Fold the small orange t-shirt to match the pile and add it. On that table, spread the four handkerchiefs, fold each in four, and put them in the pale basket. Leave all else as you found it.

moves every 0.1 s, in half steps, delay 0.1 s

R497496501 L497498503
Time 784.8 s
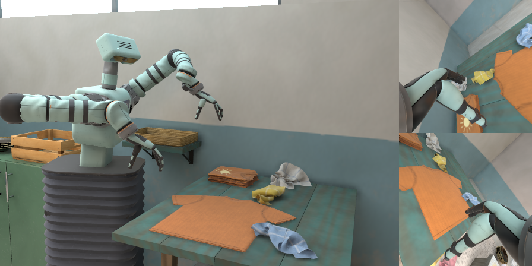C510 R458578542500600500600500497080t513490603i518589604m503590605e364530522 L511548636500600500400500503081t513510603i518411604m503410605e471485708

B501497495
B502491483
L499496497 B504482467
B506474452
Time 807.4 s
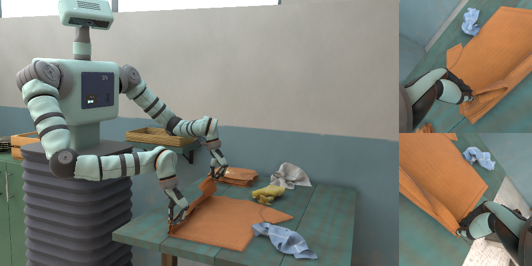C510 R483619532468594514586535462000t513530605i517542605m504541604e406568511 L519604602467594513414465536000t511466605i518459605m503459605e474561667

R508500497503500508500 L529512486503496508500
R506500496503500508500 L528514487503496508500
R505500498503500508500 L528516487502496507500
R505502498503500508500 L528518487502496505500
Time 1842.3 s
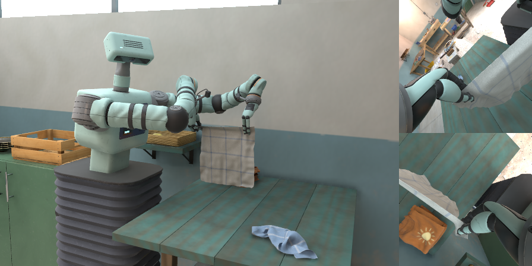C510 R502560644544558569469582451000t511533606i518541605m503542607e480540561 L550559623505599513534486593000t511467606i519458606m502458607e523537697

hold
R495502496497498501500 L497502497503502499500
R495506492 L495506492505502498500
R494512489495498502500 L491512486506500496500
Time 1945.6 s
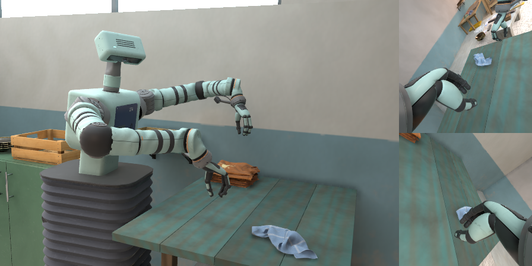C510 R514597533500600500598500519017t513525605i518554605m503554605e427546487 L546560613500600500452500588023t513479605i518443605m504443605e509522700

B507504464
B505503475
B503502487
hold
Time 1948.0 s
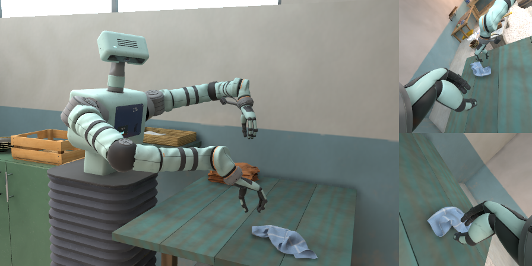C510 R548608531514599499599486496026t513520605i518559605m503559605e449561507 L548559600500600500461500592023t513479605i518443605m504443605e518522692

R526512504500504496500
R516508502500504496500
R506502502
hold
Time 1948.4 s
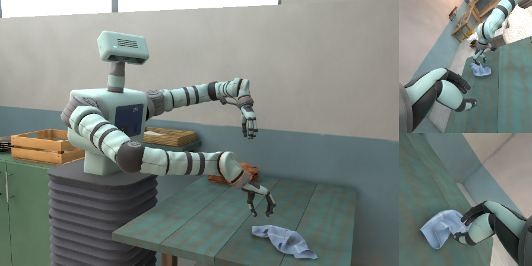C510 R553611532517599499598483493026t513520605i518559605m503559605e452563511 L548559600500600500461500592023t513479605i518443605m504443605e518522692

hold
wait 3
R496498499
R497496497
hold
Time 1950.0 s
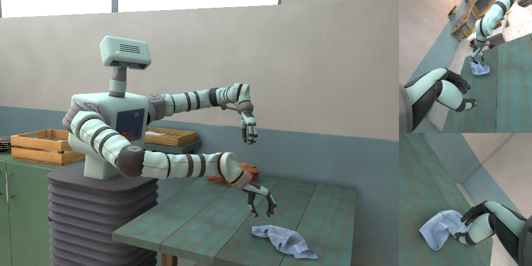C510 R553611531517599499598483493026t513520605i518559605m503559605e453566507 L548567600500600500461500592023t513479605i518443605m504443605e520532692

R497492501e507526481 L497534501e514550497
R497492501e510526480 L498536499e514552497
Re510526480 L498536499e514552497
Re511526483 L497534501e514550497
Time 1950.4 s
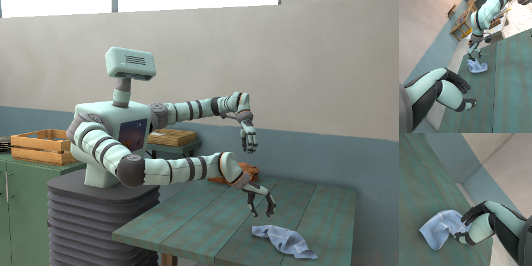C510 R553610531517599498598483493026t513520605i518559605m503559605e455572503 L549576600500600500461500592023t513479605i518443605m504443605e522543692

R497496501e512526485 L497532501e514548497
Re511524487 L496530500e514544497
R497496501e511522489 L496526500e512540496
Re510518491 L496520500e510534495
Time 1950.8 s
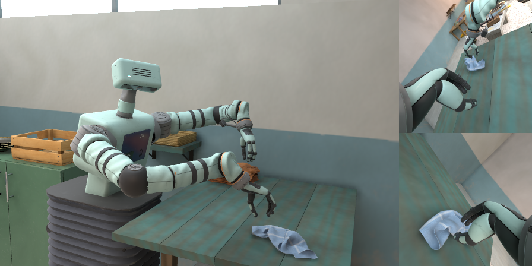C510 R553610531517599499598483493026t513520605i518559605m503559605e456577499 L548583600500600500461500592023t513479605i518443605m504443605e525552693

R497498501e508514495 L496514500e510528497
R498500499e508512497 L495508502e508522497
Le505516498
R497498501
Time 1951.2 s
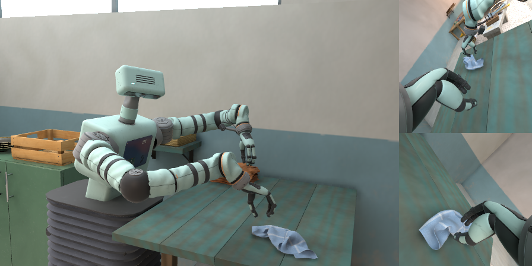C510 R553611531517599499598483493026t513520605i518559605m503559605e458579497 L548586600500600500461500592023t513479605i518443605m504443605e526556693

hold
hold
hold
hold
R504502500500504500500
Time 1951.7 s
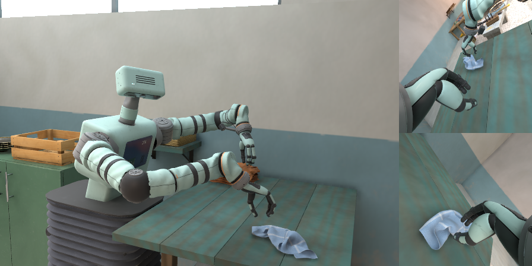C510 R553611531517599499598483493026t513520605i518559605m503559605e458579497 L548586600500600500461500592023t513479605i518443605m504443605e526557693

R513504501501506503500
R522504500502510505500
R527506498502512507500
R529508498500514506500
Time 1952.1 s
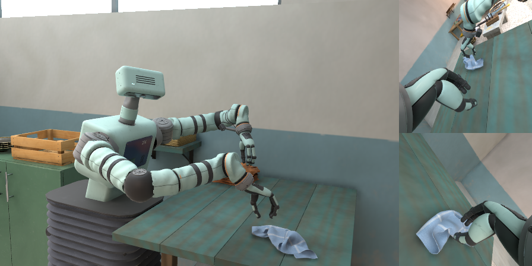C510 R557612531514599499598486487026t513520605i518559605m503559605e462579502 L548586600500600500461500592023t513479605i518443605m504443605e526557693

R529510498500514504500
R529508498502514505500
R529508498502514507500
R529506498500514506500
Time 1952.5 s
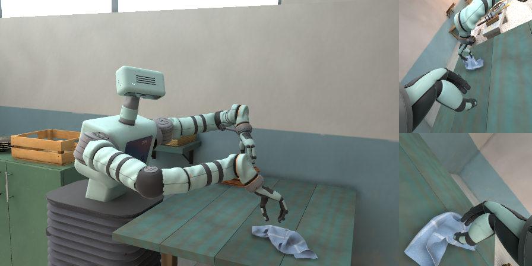C510 R564615531508600499597492476026t513520605i518559605m503559605e469579509 L548586600500600500461500592023t513479605i518443605m504443605e526557693

R529506498500512504500
R522506500501510503500
R513504499499508502500
R507500498
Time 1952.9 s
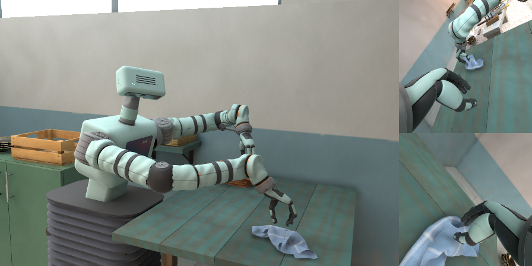C510 R570617530504600499595496468026t513520605i518559605m503559605e475578517 L548586600500600500461500592023t513479605i518443605m504443605e526557693

R500496500
R496496500500500500500
hold
hold
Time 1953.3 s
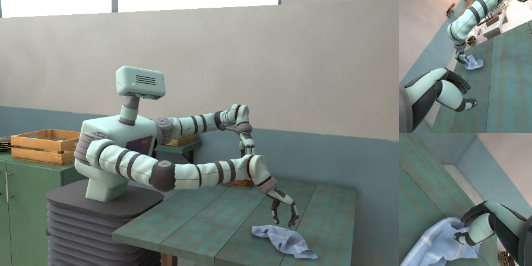C510 R571617530503600499594496467026t513520605i518559605m503559605e475577517 L548586600500600500461500592023t513479605i518443605m504443605e526557693

R498502499502502505500
R499508497506504513500
R499512497507504520500
R500514500508504523500
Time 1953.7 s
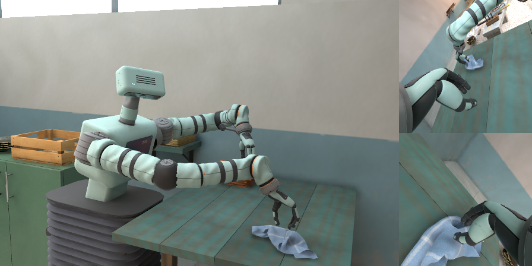C510 R571619530494600502593507465026t513520605i518559605m503559605e478576522 L548586600500600500461500592023t513479605i518443605m504443605e526557693

R497516501506504517500
R496516500503502510500
R494514500502500505500
R492510499502500505500 L496496499
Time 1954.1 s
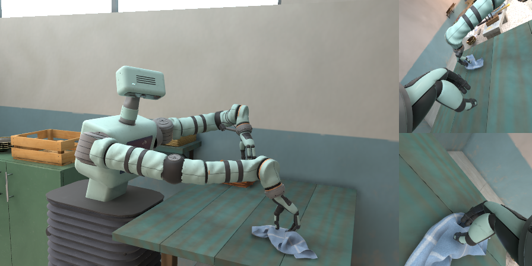C510 R571623530484599507592517464026t513520605i518559605m503559605e482575531 L548586600500600500461500592023t513479605i518443605m504443605e526557693

R491506501
R488502504
R483500506
R481498505
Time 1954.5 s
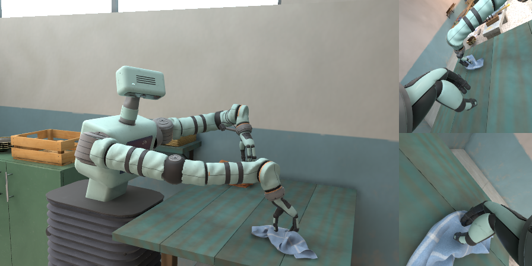C510 R570625531483598507591519464026t513520605i518559605m503559605e481577529 L548586600500600500461500592023t513479605i518443605m504443605e526557693

R481496504
R483496506
R486498503
R489498502
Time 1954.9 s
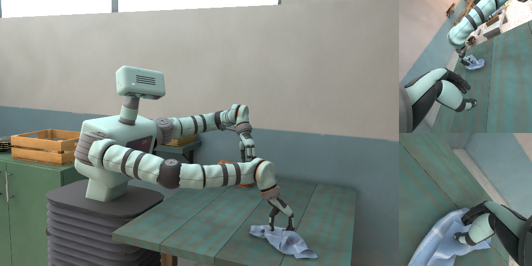C510 R567625532483598507591518464026t513520605i518559605m503559605e479578525 L548586600500600500461500592023t513479605i518443605m504443605e526557693

R491496501
hold
hold
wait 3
R494496500
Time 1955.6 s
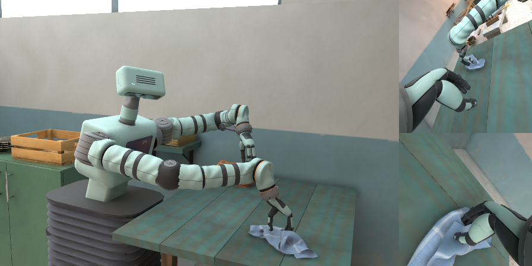C510 R566625532483598507591519464026t513520605i518559605m503559605e478578524 L548586600500600500461500592023t513479605i518443605m504443605e526557693

hold
hold
hold
R496496505501500503500
R499496508502500505500
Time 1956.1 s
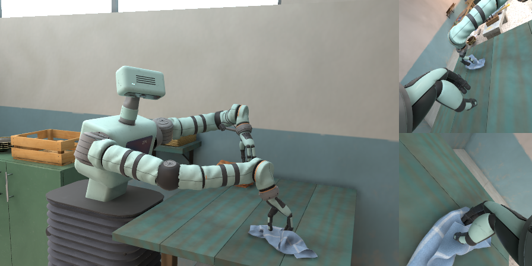C510 R566625532482598507591519464026t513520605i518559605m503559605e479578525 L548586600500600500461500592023t513479605i518443605m504443605e526557693

R501496509502500505500
R499496508502500505500
R496496505
hold
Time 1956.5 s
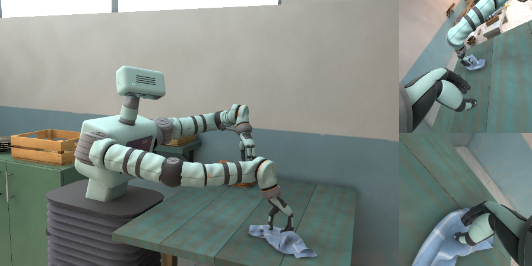C510 R567625534478597509590524464026t513520605i518559605m503559605e481577529 L548586600500600500461500592023t513479605i518443605m504443605e526557693

hold
hold
R494496500t500506500i500495500m500495500
R491496501501500503500
